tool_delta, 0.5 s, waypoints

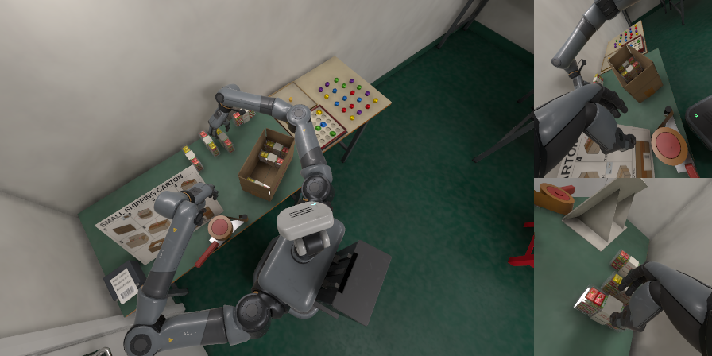R -254 1050 704, 0 100 0, -80 0 -60, 44, tips 17 17 123, 26 77 125, 6 77 124, -13 40 67. L -243 888 283, -4 100 -8, -45 -9 -89, 43, tips 17 -17 123, 26 -77 125, 6 -77 124, -13 -40 67. Base. Camera 1968, -2 92 40, 100 2 0

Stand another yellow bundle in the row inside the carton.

R496499543501500496509t500495500i500504500m500505500r500500500 L500500500500500500501t500500500i500500500m500500500r500500500 B500500500
